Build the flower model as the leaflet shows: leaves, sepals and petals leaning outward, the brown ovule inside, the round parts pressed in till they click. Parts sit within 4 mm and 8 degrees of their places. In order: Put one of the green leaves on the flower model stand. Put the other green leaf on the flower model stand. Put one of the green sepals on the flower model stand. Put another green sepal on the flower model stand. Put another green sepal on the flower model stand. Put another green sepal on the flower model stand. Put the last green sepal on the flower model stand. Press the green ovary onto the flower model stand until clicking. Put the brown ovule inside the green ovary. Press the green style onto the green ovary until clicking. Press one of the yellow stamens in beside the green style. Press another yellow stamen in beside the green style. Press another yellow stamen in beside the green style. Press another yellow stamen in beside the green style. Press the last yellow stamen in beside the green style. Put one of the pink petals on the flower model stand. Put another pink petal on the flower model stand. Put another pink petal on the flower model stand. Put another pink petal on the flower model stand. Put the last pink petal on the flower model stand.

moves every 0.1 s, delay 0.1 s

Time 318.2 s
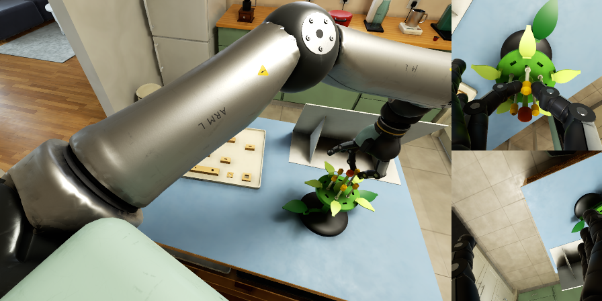C548 R633560263499600500416500555126t500425645i523574647m500574647r477574647e601483193 L590621341499600500540500408008t500514644i523422645m500488646r477418643e519530317 E534548

hold
hold
L496499501
L495499501
hold
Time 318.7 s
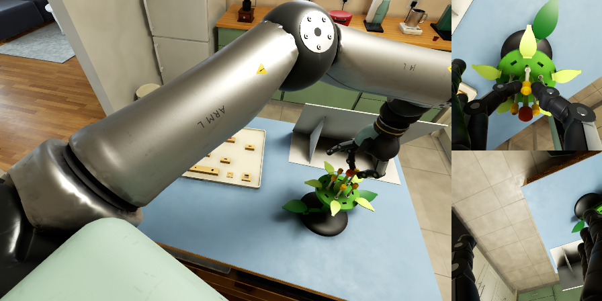C548 R633560263499600500416500555126t500425645i523574647m500574647r477574647e601483193 L589621341499600500540500408008t500514644i523422645m500488646r477418643e519530317 E534548

hold
hold
L498501500
L497503500501500500500
L497503500
L498502500
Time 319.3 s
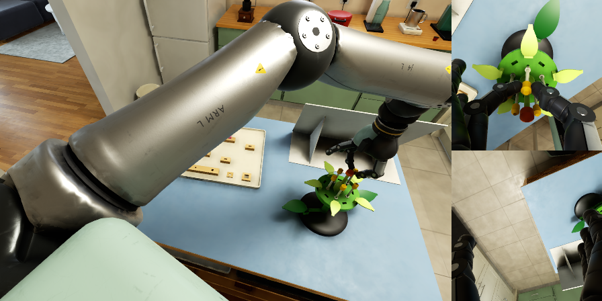C548 R633560263499600500416499555126t500425645i523574647m500574647r477574647e601483193 L589622341499600501540501408008t500514644i523422645m500488646r477418643e518530318 E534548

L498502500
L498502499
L498502499
L497502499
hold
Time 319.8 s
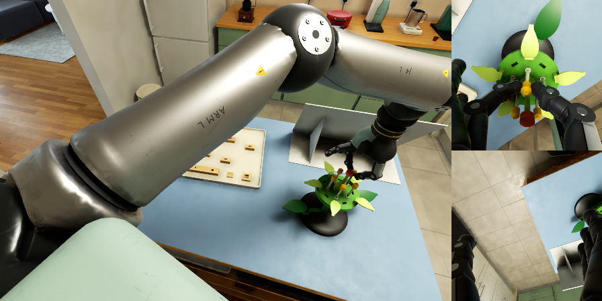C548 R633560263499600500416500555126t500425645i523574647m500574647r477574647e601483193 L589623341499600501540501408008t500514644i523422645m500488646r477418643e519531318 E534548

L498500500
hold
hold
hold
hold
L497499498
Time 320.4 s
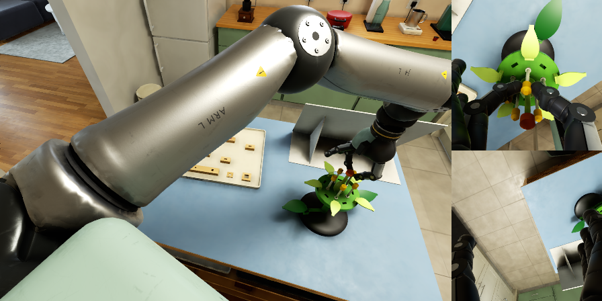C548 R633560263499600500416500555126t500425645i523574647m500574647r477574647e601483193 L589624342499600501540501408008t500514644i523422645m500488646r477418643e519532318 E534548

hold
L498499499
hold
hold
L498503499t500493497m500512494r500501500
L498506499t500491496m500515493
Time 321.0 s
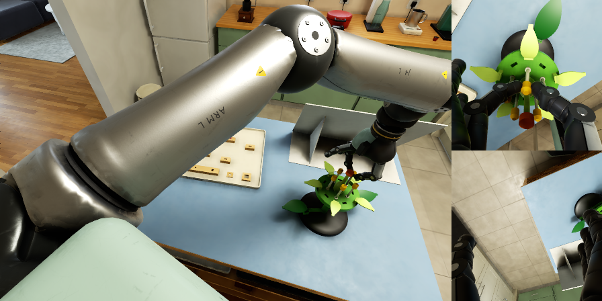C548 R633560263499600500416500555126t500425645i523574647m500574647r477574647e601483193 L589624341499600501540501408008t500514644i523422645m500488646r477418643e518531318 E534548

L497506499r500502501
L497504500t500490496r500503501
L498503500
hold
hold
